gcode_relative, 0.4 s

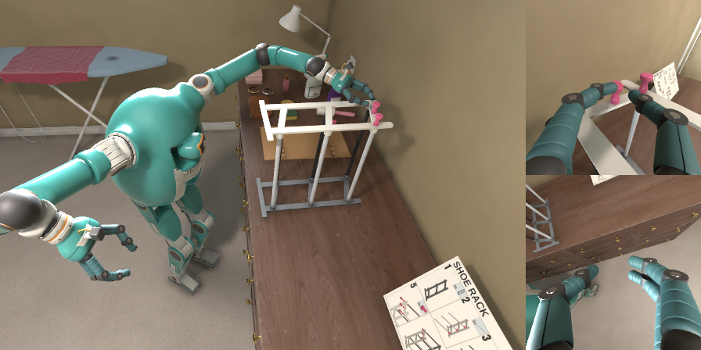R 363 -511 446, 49 31 -81, 35 -93 -14, 42, tips 0 -30 146, 12 29 146, -12 29 146. L 681 373 480, 97 -15 -20, -16 -99 -4, 30, tips 0 30 146, 12 -3 145, -12 -32 147. Base. Camera 777 -698 1105, -29 63 -72, 89 46 4

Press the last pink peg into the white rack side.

T1 G91 G1 X0.0 Y0.0 Z0.0 A0.0 B0.0 C0.0 S42.1
T2 G91 G1 X-56.6 Y61.1 Z6.2 A-5.5 B0.9 C6.7 S30.3
T2 M100 (middle) 0.0 -0.8 -1.1
